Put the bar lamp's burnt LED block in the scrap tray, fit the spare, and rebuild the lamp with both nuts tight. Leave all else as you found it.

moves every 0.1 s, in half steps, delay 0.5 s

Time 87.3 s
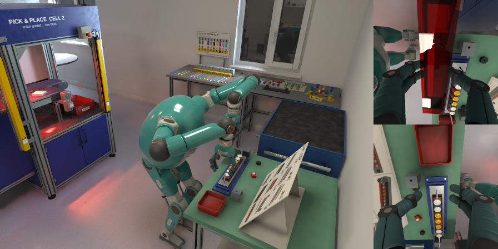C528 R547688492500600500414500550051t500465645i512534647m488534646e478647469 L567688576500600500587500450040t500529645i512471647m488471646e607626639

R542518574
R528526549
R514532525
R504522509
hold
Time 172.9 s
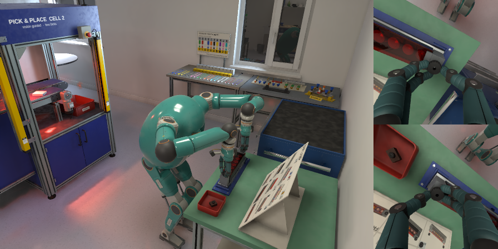C528 R550698497500600500487500599017t500483645i512517646m488518646e482648469 L583696557500600500512500599015t500516644i512480646m488488645e613654623

R494456498501488498500t500497500i500504500m500503500 L493456504500488500500t500503500i500497500m500497500
R478436496500468500500t500488500i500512500m500511500 L489434518500468500500t500512501i500489500m500485500e492438512
R462428496499450502500t500480500i500519500m500519500e471474507 L485426533500448500500t500520501i500482500m500477501e493420533
R445432496498436501500t500480500i500519500m500518500 L479430548500434500500t500520500i500483499m500477500e491428541
R438440493498428499500m500512500 L475440555500430500500t500513500i500490499m500486500
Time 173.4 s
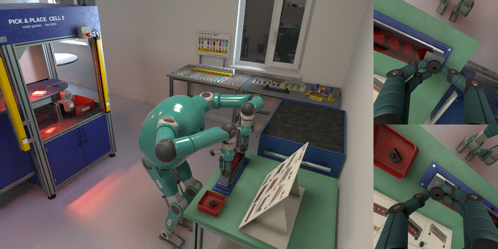C528 R550696497500600500486500599024t500480645i512520647m488521646e481647469 L583694557500600500512500599022t500520645i512477647m488484646e613654624

R448456494499440502500m500506500 L479456548499440502500m500493500
R464470496499458502500 L485470533499458502500t500503500
R482484497499478502500 L493484517502478501500
L499494504502492501500
R500500500500500500500
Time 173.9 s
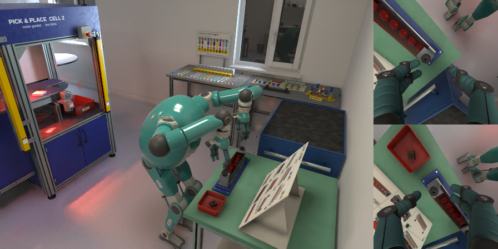C528 R539678496501600500442501582065t500458645i512541647m488540647e472641471 L578677567501600500465501594065t500541645i512458646m488460646e611637632

L500502500
R500500500500500500500
hold
hold
hold
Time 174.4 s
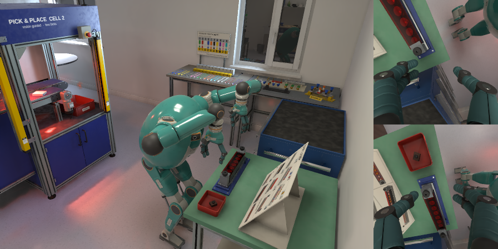C528 R534674496500600500427500568069t500456645i512543647m488543647e468641471 L576673571500600500447500585070t500544645i512457646m488458647e610634635

hold
hold
hold
hold
hold
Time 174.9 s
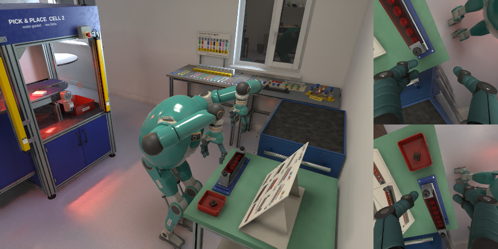C528 R534674496500600500427500568069t500456645i512543647m488543647e468641471 L576673571500600500447500585070t500544645i512457646m488458647e610634635

hold
hold
hold
hold
hold
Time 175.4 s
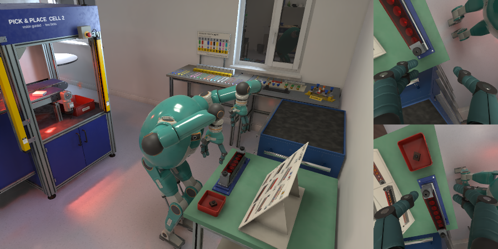C528 R534674496500600500427500568069t500456645i512543647m488543647e468641471 L576673571500600500447500585070t500544645i512457646m488458647e610634635

done
